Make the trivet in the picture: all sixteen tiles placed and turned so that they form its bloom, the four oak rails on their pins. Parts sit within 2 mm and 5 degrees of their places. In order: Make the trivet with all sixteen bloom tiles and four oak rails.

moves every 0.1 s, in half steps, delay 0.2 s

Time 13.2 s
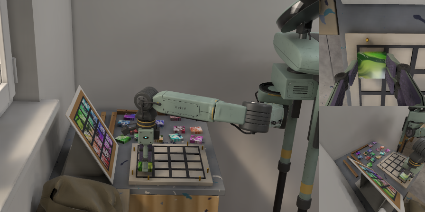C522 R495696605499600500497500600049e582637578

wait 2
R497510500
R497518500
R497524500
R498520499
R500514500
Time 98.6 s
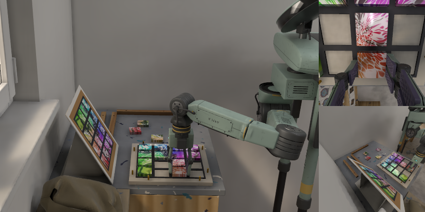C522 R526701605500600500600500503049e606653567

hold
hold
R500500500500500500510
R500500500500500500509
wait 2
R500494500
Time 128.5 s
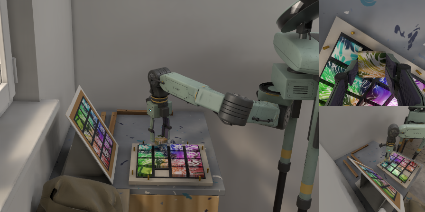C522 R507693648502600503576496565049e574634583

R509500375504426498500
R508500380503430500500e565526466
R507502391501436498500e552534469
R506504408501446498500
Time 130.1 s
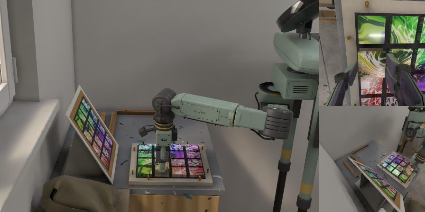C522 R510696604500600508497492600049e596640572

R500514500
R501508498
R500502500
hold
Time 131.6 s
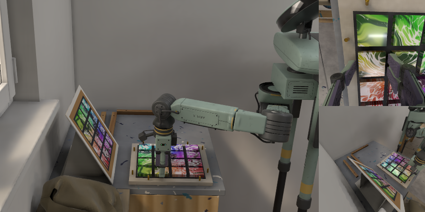C522 R510699604499600509498491600058e597641572

R494484532
R489494549498500499472
R485500571
R483502591
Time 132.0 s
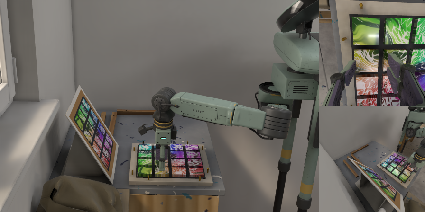C522 R509695609499600509497491600058e593638573

R479500611
R476500621497500500500
R474500630e411510541
R474500634e404522546
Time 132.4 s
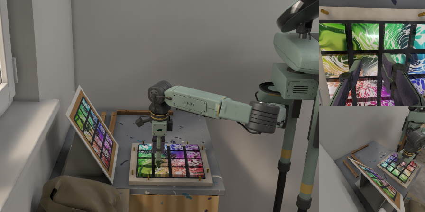C522 R505695629500600508497492600030e581635579

R473500639500500500500
R473500636497500500500
R473500639
R474500637499500502500
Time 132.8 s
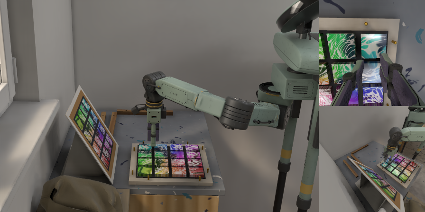C522 R500695657500600506497494600030e561636592

R473500636499500502500
R473498636499500502500
R473500636499500502500
R473500639499500502500
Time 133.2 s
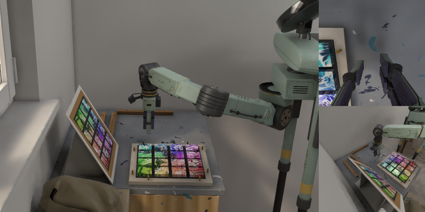C522 R494695685500600504497496600030e545634612

R473500636499500502500
R473500639499500502500
R472500633499500502500
R474500630499500502500
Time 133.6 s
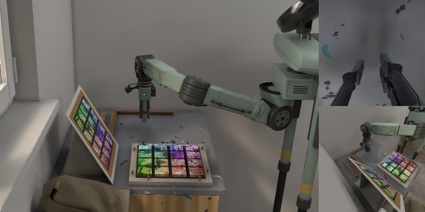C522 R489695714500600502497498600030e534635638

R476500614499500502500
R480500599
R481506577
R485512561499500502500
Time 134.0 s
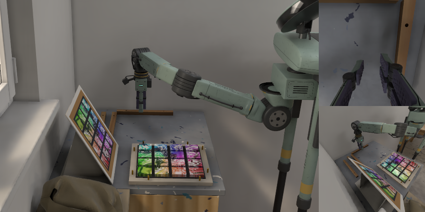C522 R485695739501600500497500600030e531639665

R488518536
R493520522
R496518509
R498512503
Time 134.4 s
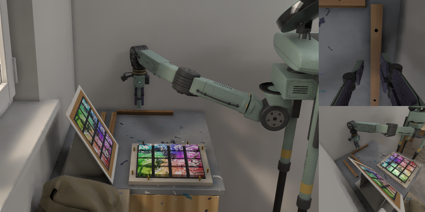C522 R482697751501600499497501600030e532642677

hold
R498500499
hold
hold
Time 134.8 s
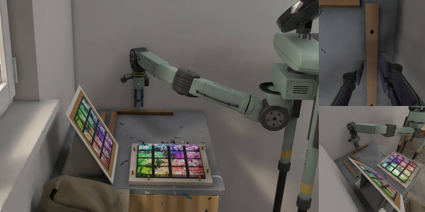C522 R482699752500600500497500600030e532643677

R500508500
R500516500
R500522500
R500518500
hold
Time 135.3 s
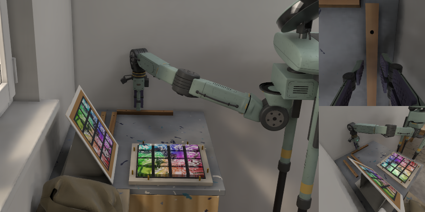C522 R482701752500600500497500600030e532644677

R500504500500500500470
hold
hold
hold
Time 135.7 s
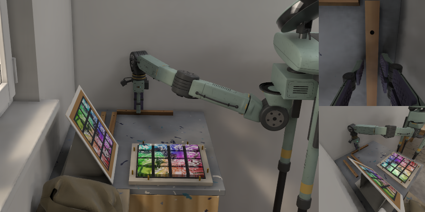C522 R482703752500600500497500600028e532645676

hold
hold
hold
hold
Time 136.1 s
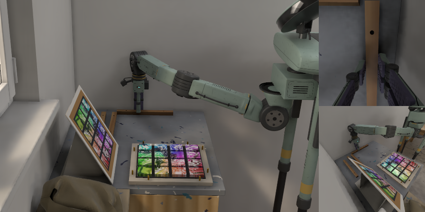C522 R482703752500600500497500600021e532645676

R500498500
R501488498
R501474496
R503458485
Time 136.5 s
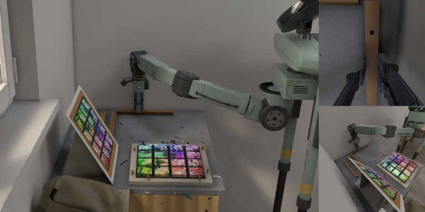C522 R482703752500600500497500600021e532645676

R508448469
R517452443
R523466418
R528484394
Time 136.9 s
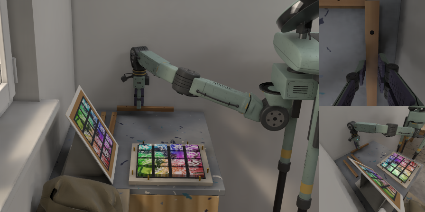C522 R483694747499600500497500600021e532639669

R531494379
R536500370
R538500367e523504363
R536500366e528522367
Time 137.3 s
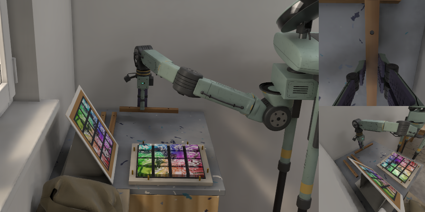C522 R489691725499600500497500600021e534633643

R534500369e539518375
R535500367
R536500373
R536502370
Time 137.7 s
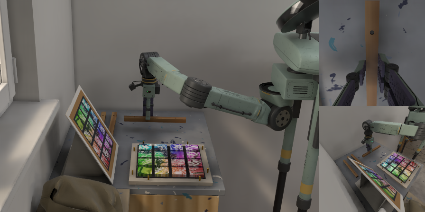C522 R496691698499600500497500600021e542635616

R532500378
R529502392
R524504413
R516508445
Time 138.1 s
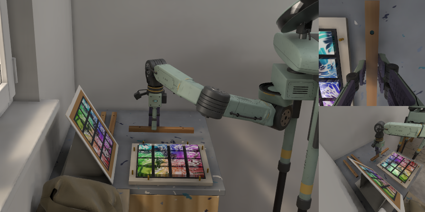C522 R503691673499600500497500600021e556636596

R507508470
R502506487
R499504494
hold
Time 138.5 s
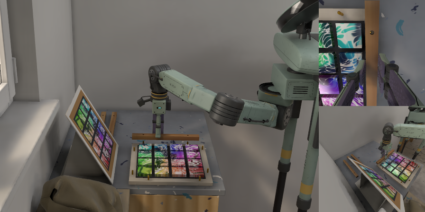C522 R506693662500600500497500600021e561637591

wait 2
R500500500
R500502500
R500506500
R500508500
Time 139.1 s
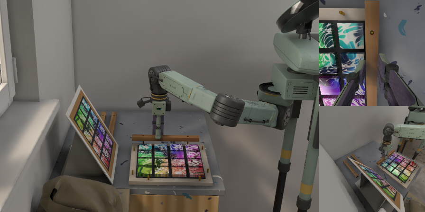C522 R506693662500600500497500600021e561637591

R500510500
R500514500
R500516500
R499516502
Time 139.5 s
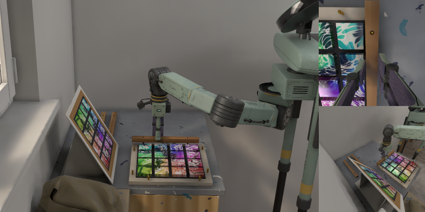C522 R506695662500600500497500600021e561638591

R499512502
R500510500
R500506500
hold
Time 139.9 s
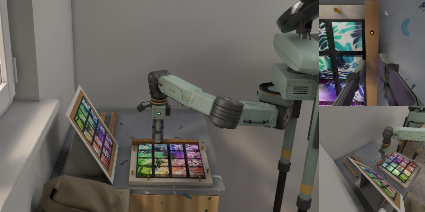C522 R506698662500600500497500600021e561639591

R500500500
hold
R500500500500500500510
R500500500500500500507
hold
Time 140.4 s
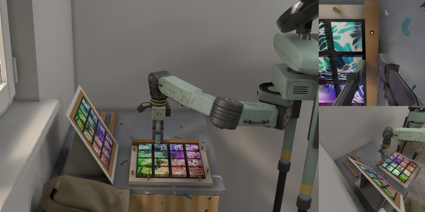C522 R506699662500600500497500600021e561639591

hold
hold
R500494500
R500486500
R496480502500498500500
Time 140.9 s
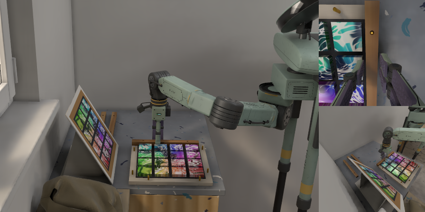C522 R506699662500600500497500600028e561639591

R492480507500494500500
R479488519500480500500
R462496532500466500508
R440500548500448500500e449496552
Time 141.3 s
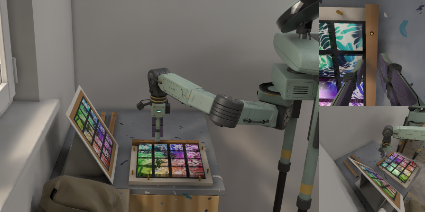C522 R505695663500600500494500600028e559637593

R425500562502436501500
R416500570502426501500
R414500571499424502493
R414500571499424502500
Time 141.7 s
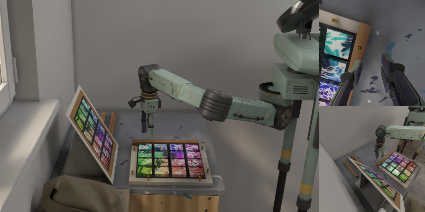C522 R492695674501600500457500590036e548636606

R415500569500426503500
R415500569500424503500
R414502571500424503500
R419508567499428502500
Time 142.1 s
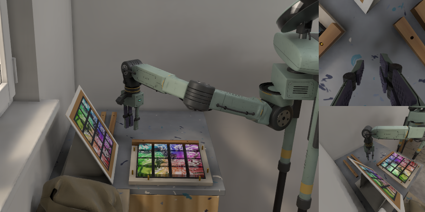C522 R474695688501600500416500555029e537636627

R426514560499436502500
R444518546500450503500
R462520532500466503500
R479516515500482503500
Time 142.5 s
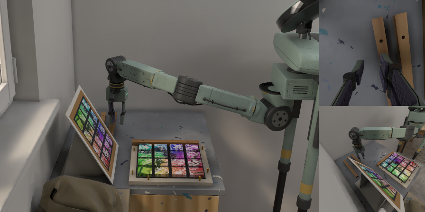C522 R458696701501600500400501509029e530641650

R490510507
hold
hold
hold
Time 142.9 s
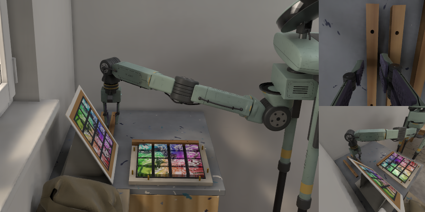C522 R454699704500600500400500497029e530644655

R501508498
R501518498
R500522500
R499518502
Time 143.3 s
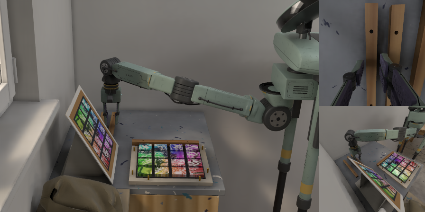C522 R455700704500600500400500498029e529644653

hold
R500504500500498500470
hold
R500502500500500500500
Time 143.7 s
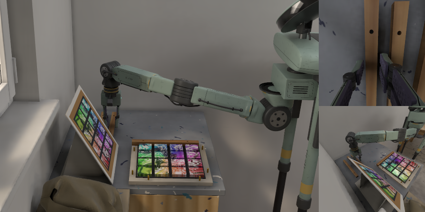C522 R454703704500600500400500497029e529645653

hold
hold
hold
hold
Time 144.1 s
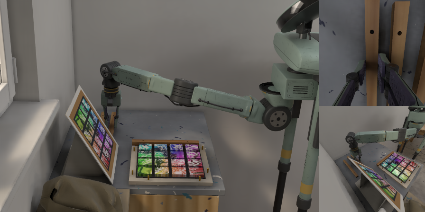C522 R454703704500600500400500497021e529645653

hold
R501498498
R503486500
R504470498
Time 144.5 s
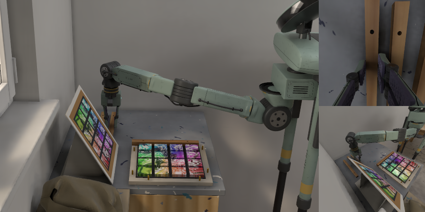C522 R454703704500600500400500497021e529645653

R511452491
R523446479
R544454463
R562472449
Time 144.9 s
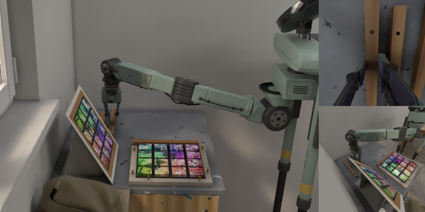C522 R456696703500600500400500497021e531640650

R582486431
R597496422e544484371
R608500413e556496362
R609500411e563502373
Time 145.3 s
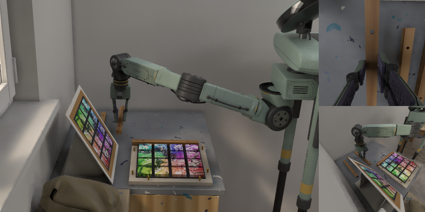C522 R470691692499600500400499497021e538633626

R610500410e571512379
R612500408e577516388
R613500407e591508396
R613500407e602500404
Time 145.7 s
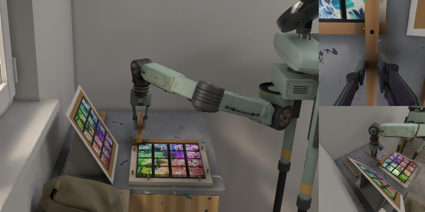C522 R493691673498600500400498497021e553634601

R613500409e611502413
R610500410e618506420
R612502408e627514427
R612500408e636520436
